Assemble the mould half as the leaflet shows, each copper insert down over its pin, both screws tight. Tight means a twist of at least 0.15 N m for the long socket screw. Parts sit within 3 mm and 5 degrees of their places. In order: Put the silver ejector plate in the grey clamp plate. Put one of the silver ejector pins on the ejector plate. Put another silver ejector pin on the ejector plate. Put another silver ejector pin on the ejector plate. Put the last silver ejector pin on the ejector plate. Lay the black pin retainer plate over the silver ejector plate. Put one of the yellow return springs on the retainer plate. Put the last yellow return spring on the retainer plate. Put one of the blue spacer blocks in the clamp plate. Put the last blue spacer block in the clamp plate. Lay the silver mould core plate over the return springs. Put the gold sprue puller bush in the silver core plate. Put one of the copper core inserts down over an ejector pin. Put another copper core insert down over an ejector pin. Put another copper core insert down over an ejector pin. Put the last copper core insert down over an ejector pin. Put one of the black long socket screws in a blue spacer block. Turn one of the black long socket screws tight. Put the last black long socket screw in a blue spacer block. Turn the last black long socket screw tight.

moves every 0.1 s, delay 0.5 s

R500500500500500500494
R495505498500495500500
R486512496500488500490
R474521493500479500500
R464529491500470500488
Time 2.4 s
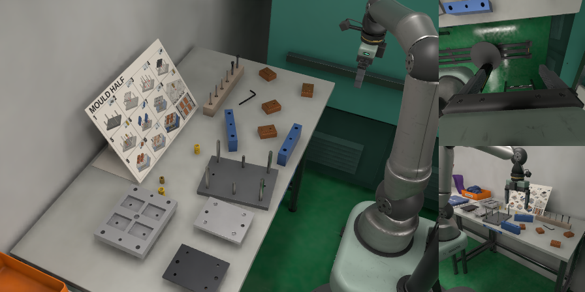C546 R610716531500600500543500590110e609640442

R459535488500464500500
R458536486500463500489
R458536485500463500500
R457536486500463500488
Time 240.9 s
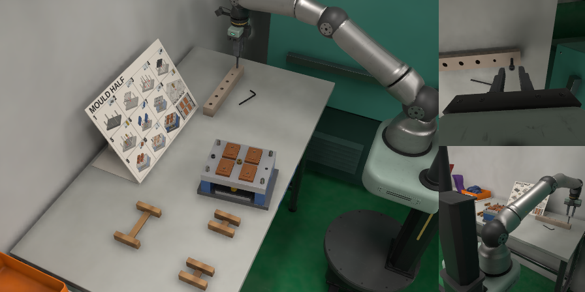C546 R518757622500600500543500590027e590691568

hold
hold
R500498500
R500489500
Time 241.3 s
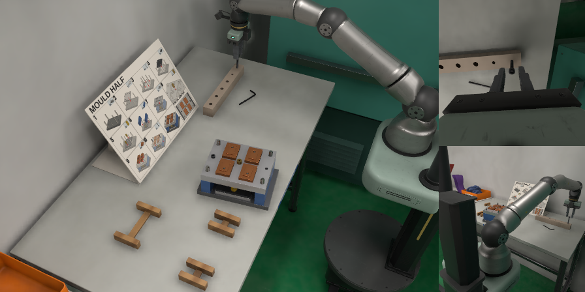C546 R518760622500600500543500590015e590691568

R500478499
R500468497500499500500
R501464492500496500500
R503471472500486500500
R505482452500476500500
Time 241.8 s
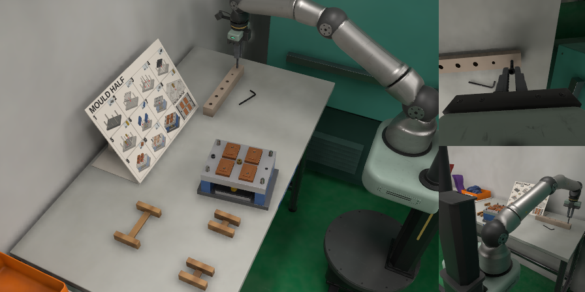C546 R518760622500600500543500590012e590691568

R506488440500471500500
R507492439500470500500
R507494439500469499500
R507494439500469499500
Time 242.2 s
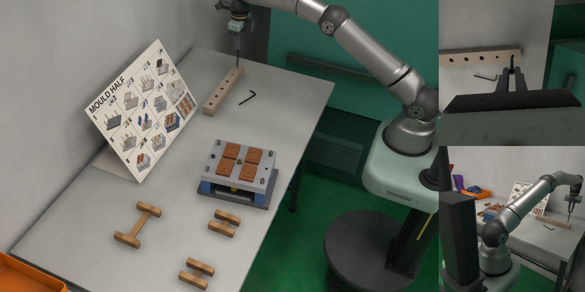C546 R518747621500600500541500591012e591688567

R506494440500469500500
R507493439500469500500
R507493439500470500500
R506494438499470500500
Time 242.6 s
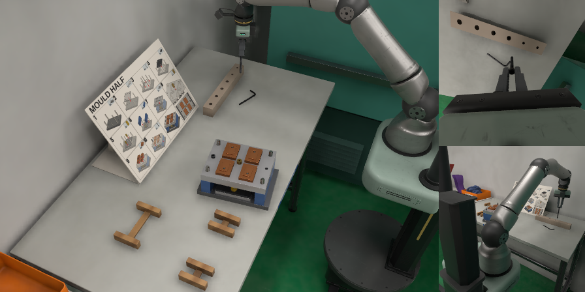C546 R520741597499600500501500600012e599668554

R506494439499470499500
R506494439500469499500
R507494439500469500500
R507494440500470500500
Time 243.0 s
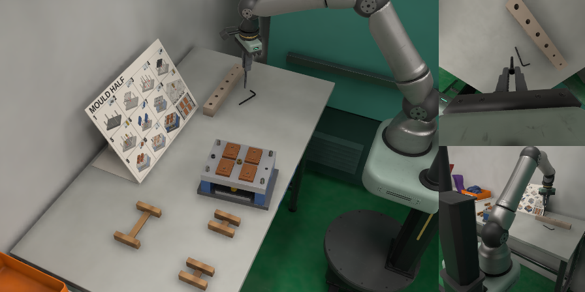C546 R524738566499600500449499586012e609655540

R506493439500470500500
R506494439500470500500
R507494439500469500500
R507494439499469500500
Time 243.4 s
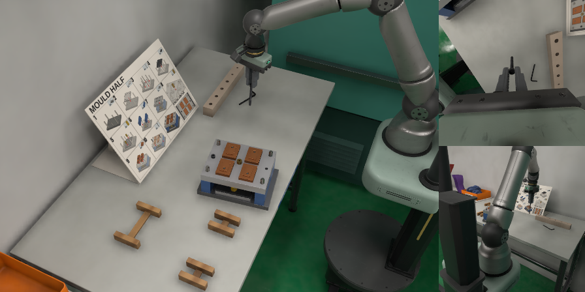C546 R526736539500600500415500553012e614650533

R506494439499470500500
R506495440500470500500
R506496442500471500500
R506498448500474500500
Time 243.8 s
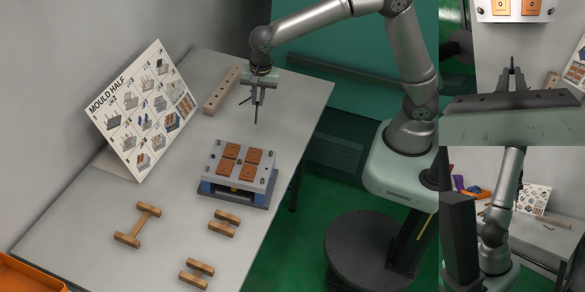C546 R529733516500600500401499515012e615649528

R504508465500483500500
R501516484500492500500
R500512496
hold
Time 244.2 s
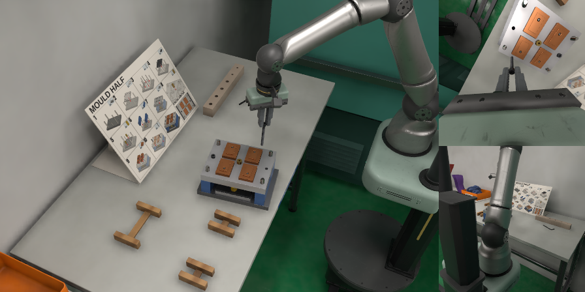C546 R532731489500600500405500468012e613649522

hold
R500500500
R500501500
R500503500
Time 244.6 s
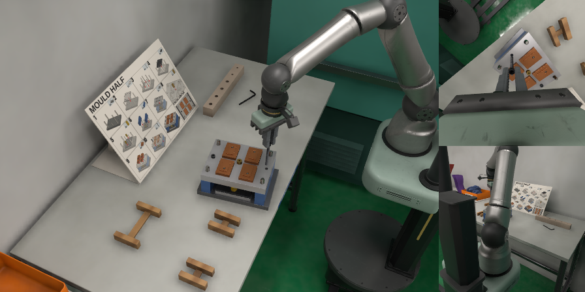C546 R533734473500600500417500444012e609652518

R500504500
R500505500
R501506500
R500505500
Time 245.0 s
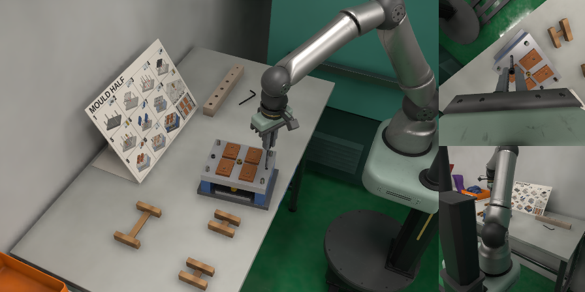C546 R533735473500600500418500443012e608652518

R500502500
hold
hold
R500511500
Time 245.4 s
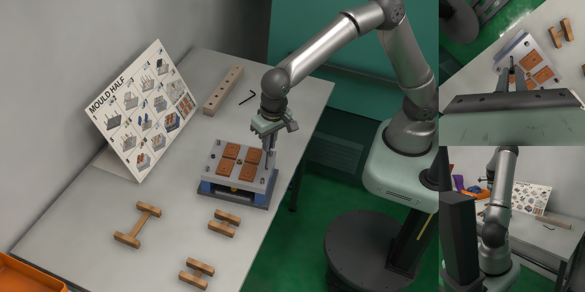C546 R533737473500600500418500443012e608652518

R500522500
R500530499
R500532500
R499529500
R500523500
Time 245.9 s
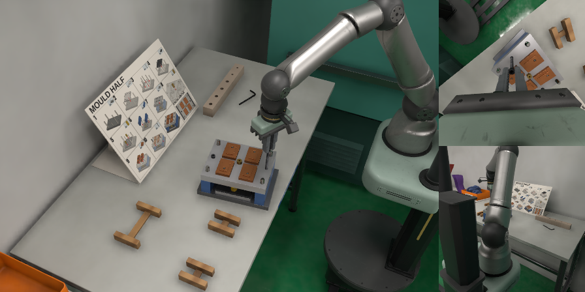C546 R534738473500600500418500443012e608653518

R500512500
hold
R500500500
hold
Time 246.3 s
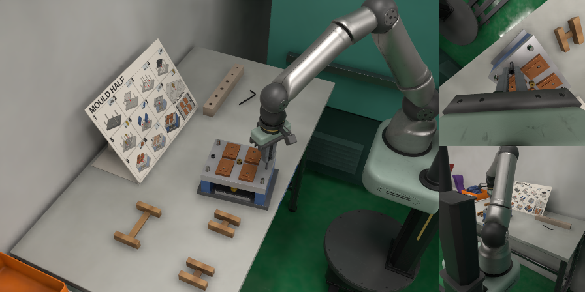C546 R534750472500600500418500443012e604655518

hold
R500501500
R500502500
R500503500
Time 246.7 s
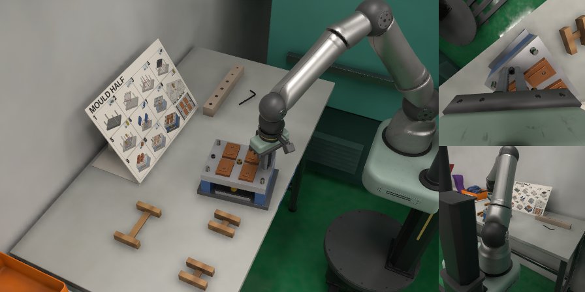C546 R533756472500600500417500443012e601657517

R499503499
R500500500500500500500
hold
hold
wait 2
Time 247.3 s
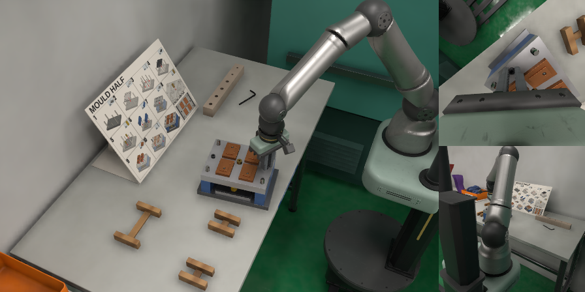C546 R534757473500600500418500443012e601657517

hold
R499500500499507501500
R500500500499517500500
R500500500500533500500
R500500500500546500500
R500500500500551500500
R499500500500552500500
R499500500500552500500
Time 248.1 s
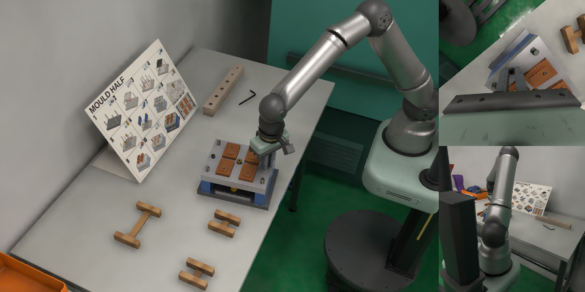C546 R534757473500600500415500447012e601657517

R499500500500552500500
R499500500500553500500
R499500500499553500500
R499500500499552500500
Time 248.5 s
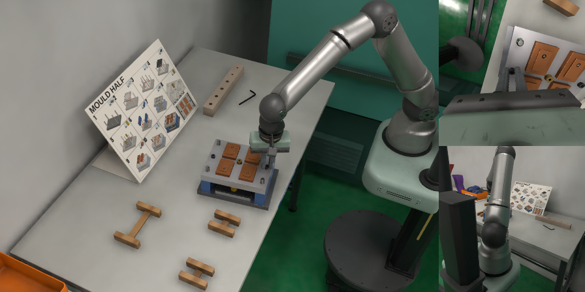C546 R534757473500600500400500507012e603656513

R499500500500552500500
R499500500500553500500
R499500500500553500500
R499500500500552500500
